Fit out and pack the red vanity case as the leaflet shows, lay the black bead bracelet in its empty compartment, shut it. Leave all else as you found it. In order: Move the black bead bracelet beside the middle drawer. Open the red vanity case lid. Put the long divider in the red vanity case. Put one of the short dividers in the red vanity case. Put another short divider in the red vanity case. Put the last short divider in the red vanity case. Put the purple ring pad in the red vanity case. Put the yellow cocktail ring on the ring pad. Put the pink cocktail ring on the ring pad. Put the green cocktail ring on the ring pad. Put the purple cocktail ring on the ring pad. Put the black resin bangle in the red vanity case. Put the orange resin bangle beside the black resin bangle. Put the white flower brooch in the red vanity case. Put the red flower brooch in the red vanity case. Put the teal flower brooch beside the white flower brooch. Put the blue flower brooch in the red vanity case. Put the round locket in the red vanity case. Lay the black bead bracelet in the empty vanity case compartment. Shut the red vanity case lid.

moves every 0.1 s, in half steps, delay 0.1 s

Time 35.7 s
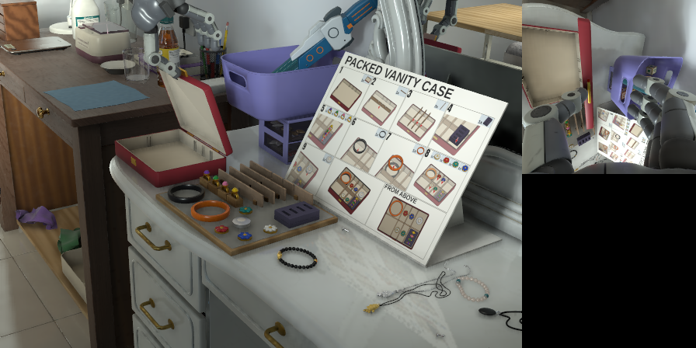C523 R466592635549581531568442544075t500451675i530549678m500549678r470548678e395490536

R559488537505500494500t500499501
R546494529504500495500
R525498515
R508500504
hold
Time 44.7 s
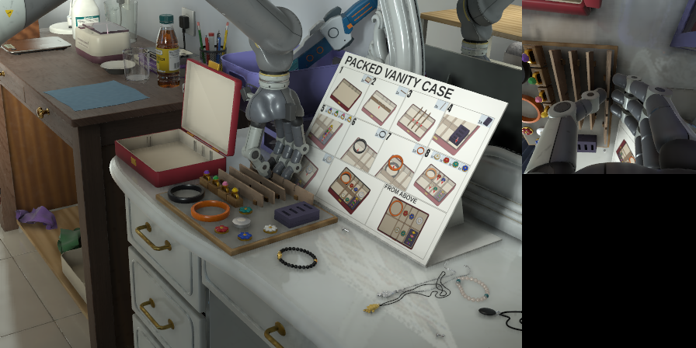C523 R507643593500600500582500557007t500484676i530514678m500515678r470515678e445523535

Rt500502500i500498500m500499500r500498500
Rt500505500i500495500m500495500r500495500
Ri500495500r500495500
Rt500499500i500495500m500495500r500495500
Ri500496500m500495500r500496500
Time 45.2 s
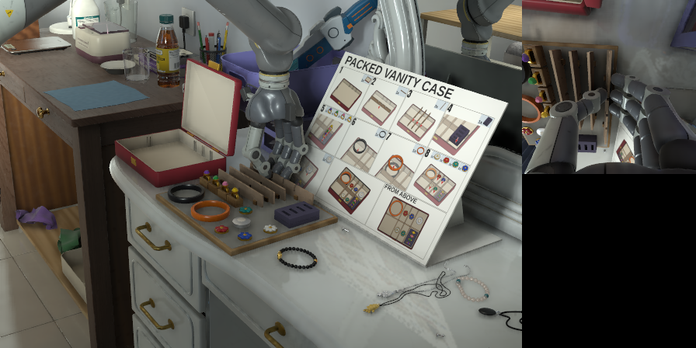C523 R506643593500600500582500557002t500485676i530511678m500511678r470511678e445523535

Rt500507497i500497499m500498499r500498499
R499500498t500516493i500495497m500496497r500496497
R499490498t500522490i500493496m500494496r500493496
R500476500i500492496m500492497r500492496
R500464500t500518492i500491496m500492497r500491496
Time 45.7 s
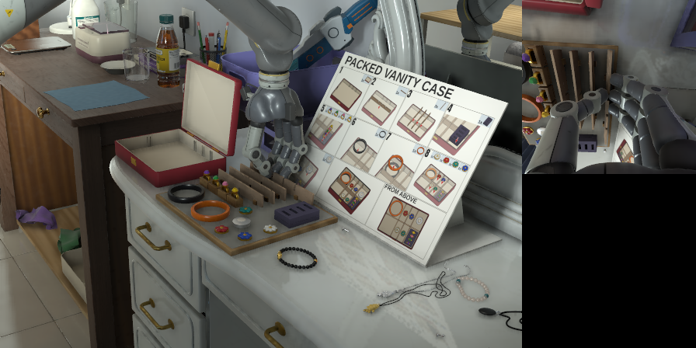C523 R506643593500600500582500557000t500487675i530509678m500510677r470509678e445522534

R500454500i500490496
R500448500
R500446500
R500460500
hold
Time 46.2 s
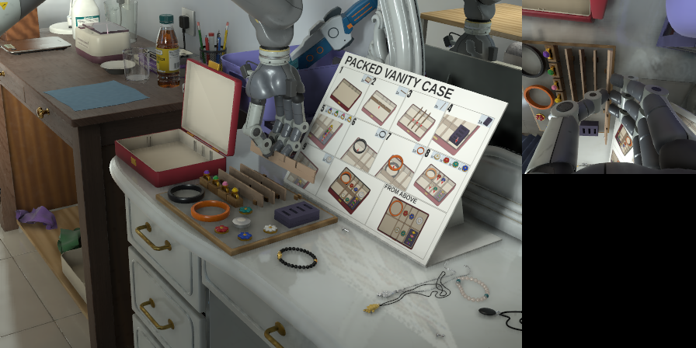C523 R507630593500600500582500557000t500488675i530509678m500510678r470509678e442516532

hold
hold
hold
hold
hold
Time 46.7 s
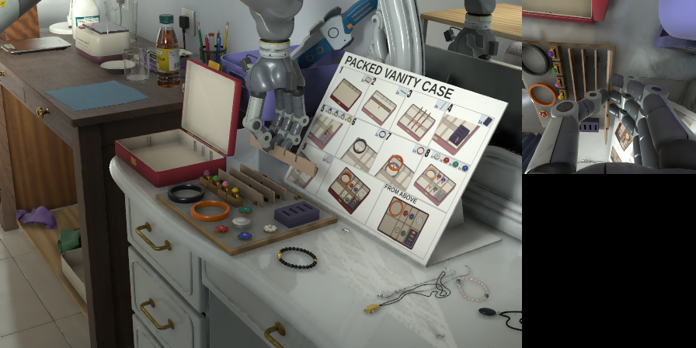C523 R506628593500600500582500557000t500488675i530509678m500510678r470509678e442515532

hold
hold
hold
hold
hold
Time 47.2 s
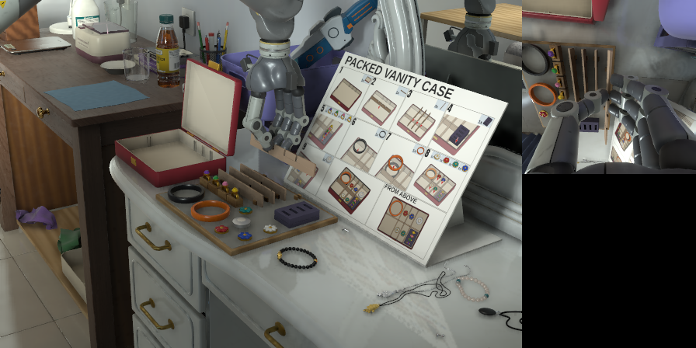C523 R506628593500600500582500557000t500488675i530509678m500510678r470509678e442515532

hold
hold
hold
hold
hold
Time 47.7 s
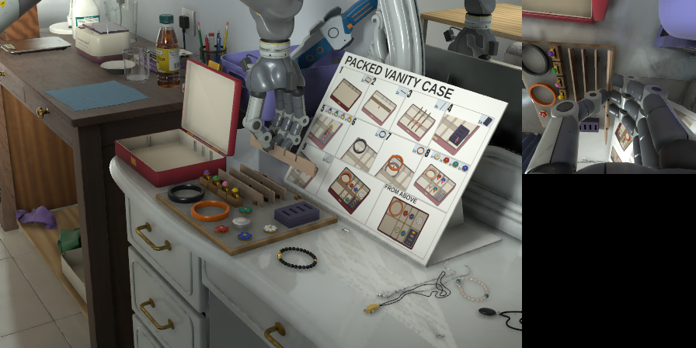C523 R506628593500600500582500557000t500488675i530509678m500510678r470509678e442515532

hold
hold
hold
R472498483
R441498470
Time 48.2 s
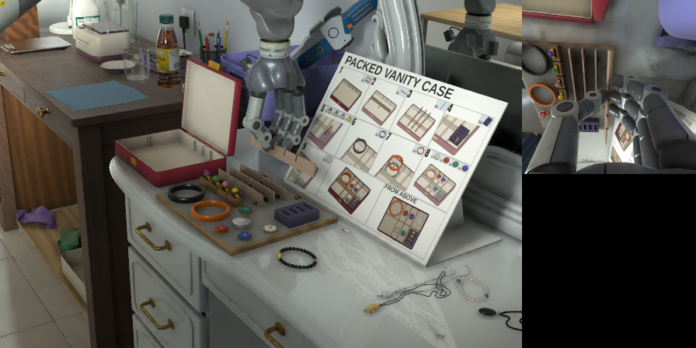C523 R506628593500600500582500557000t500488675i530509678m500510678r470510678e441513531

R419494478502498496500
R411496498501498494500e452446487
R409496523499498496500
R416496543499500496500
R423496557499500496500
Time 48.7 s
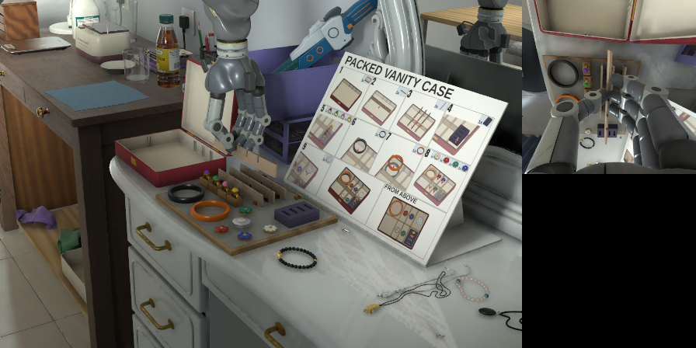C523 R483627592504600501582496558000t500488675i530509678m500510678r470509678e428500530

R430496567501498497500
R436496573501498497500t500517492i500490495m500491496
R439496573501498494500
R437496574501498494500
R438496576501498494500
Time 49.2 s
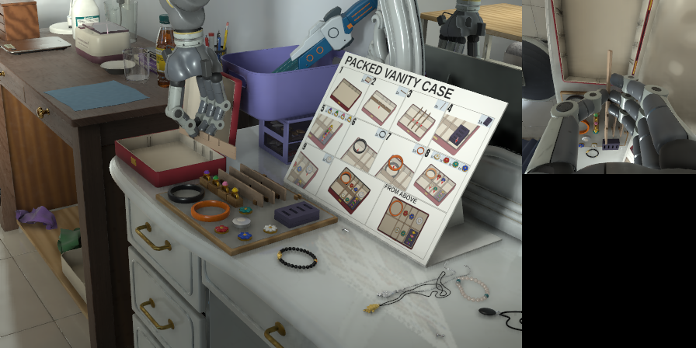C523 R466626609508600502581492558000t500488675i530509678m500509677r470510678e419501538

R440496575504498495500
R440500572504498495500
R448514562
R461534549501500497500
R477544523501504497500
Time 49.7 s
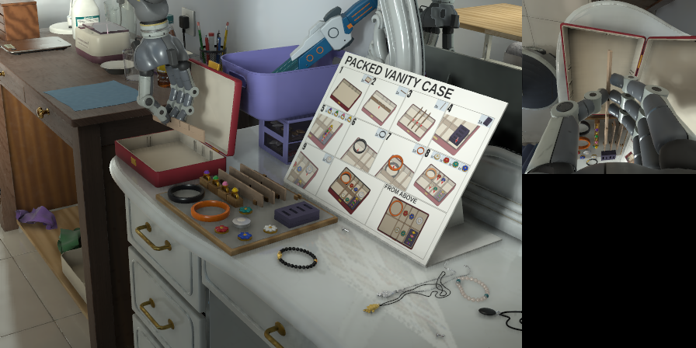C523 R449627629512599503580488559000t500488675i530509677m500509677r470510678e410507548

R488542503502506499500
R495524496
hold
hold
hold
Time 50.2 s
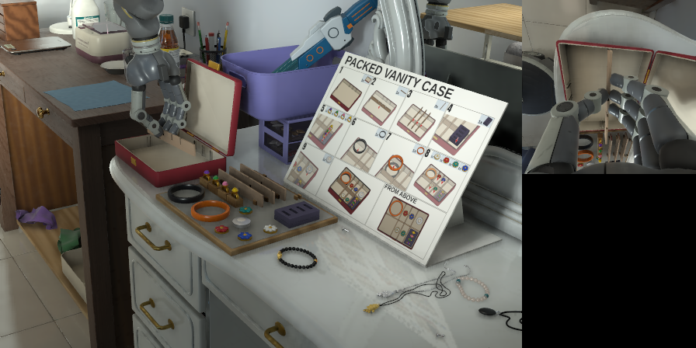C523 R446635632514599503581487557000t500488675i530509677m500509677r470510678e408511553

hold
hold
hold
hold
hold
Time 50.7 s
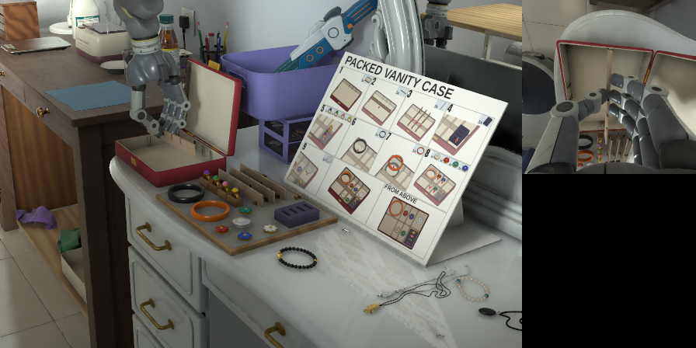C523 R446635632514599503581487557000t500488675i530509677m500509677r470510678e408511553

hold
hold
hold
R499506498499506498500
R498512497501510497500
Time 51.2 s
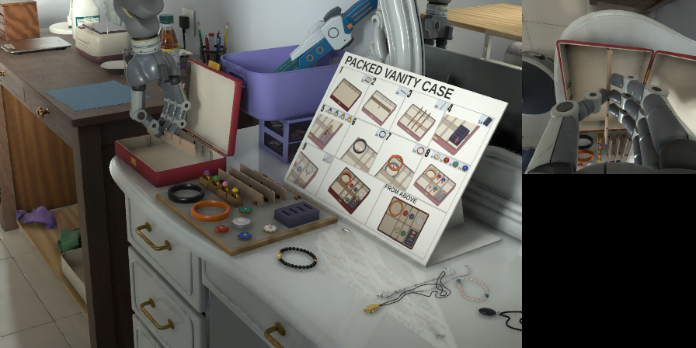C523 R446635632514599503581487557000t500488675i530509677m500509677r470510678e408511553

R499514498
R500512500
R498510501
R497506502
R498504501
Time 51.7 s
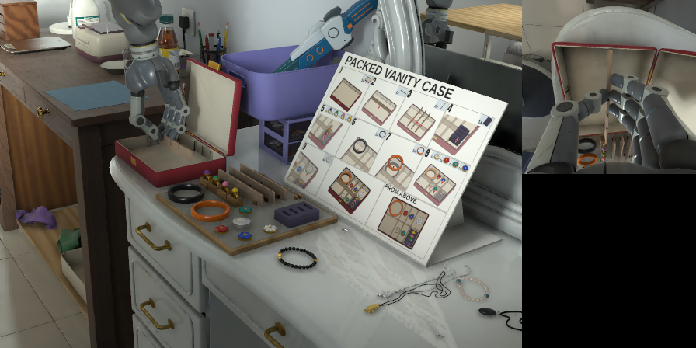C523 R445639632515599503583486553000t500488675i530509677m500509677r470510678e407513554

R500506500501502502500
R502508499504502502500
R502506499504500502500
R502502499504500502500
R501500497504500502500
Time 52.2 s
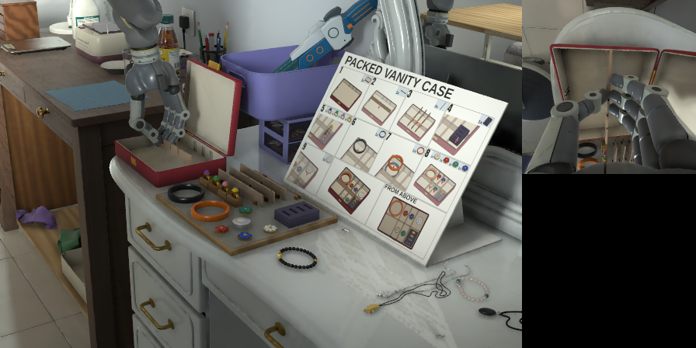C523 R445640632513599505584486553000t500488675i530509677m500509677r470510678e409513554

R501500497
hold
hold
R500500500
hold
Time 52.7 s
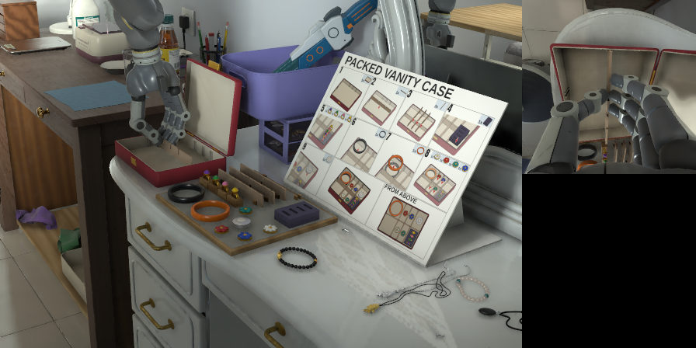C523 R445640632513599506584486552000t500488675i530509677m500509677r470510678e409512553

hold
hold
hold
hold
Rt500516493r500490496
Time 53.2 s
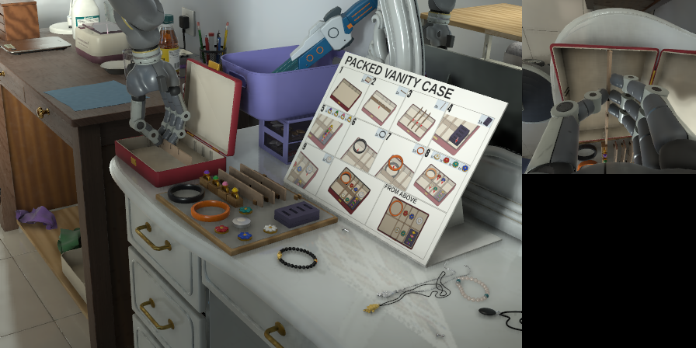C523 R445640632513599506584486552000t500488675i530509677m500509677r470510678e409512553

hold
hold
R500508500501500502500
R500518500
R500522500
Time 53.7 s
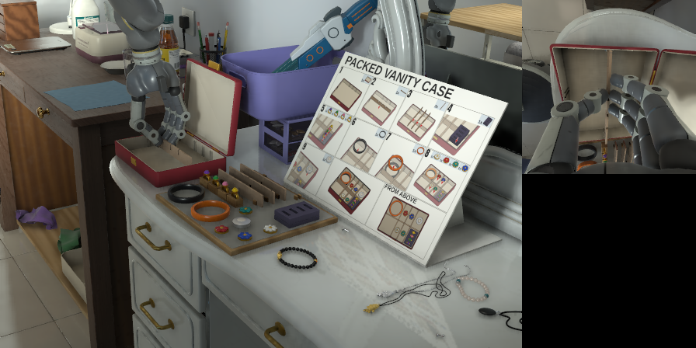C523 R445641632512599507584486552000t500488675i530509677m500509677r470510678e410513553

R500518500
R500510500
hold
hold
hold
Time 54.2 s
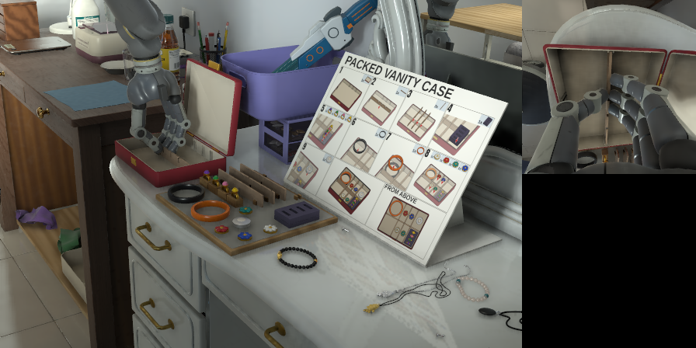C523 R445645632512599507584486552000t500488675i530509677m500509677r470510678e410515555

Rt500515494i500492497
Rt500507497i500496498m500496498r500496498
Rt500499500i500501500m500501500r500501500
Rt500498500i500502500m500502500r500502500
Rt500497500i500503500m500503500r500503500
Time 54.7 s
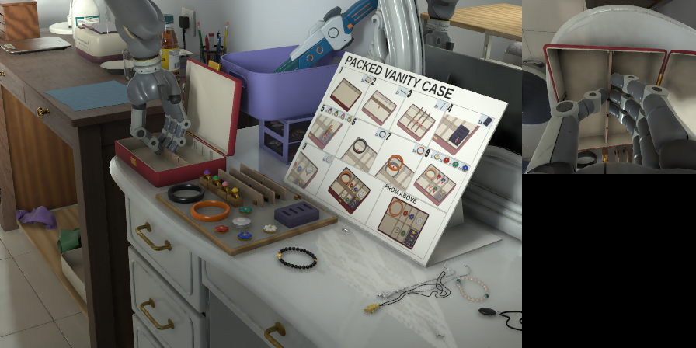C523 R445645632512599507584486552001t500486676i530510678m500511678r470511678e410515555

Rt500496500i500504500m500504500r500504500
Rt500495500i500505500m500505500r500505500
Ri500505500
Rm500503500r500503500
hold
